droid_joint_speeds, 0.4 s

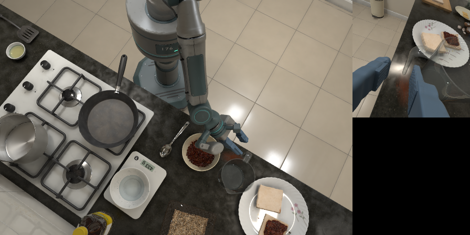R joints 0 41 100 95 31 51, 738 132 109, 57 52 -64, 70 -71 5, 36. Torso joints 243. Camera 824 -131 1068, -26 7 -96, 23 97 0

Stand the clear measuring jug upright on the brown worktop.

[0.11, -0.39, 0.19, -0.40, 0.08, 0.38, 0.60, 0.000]
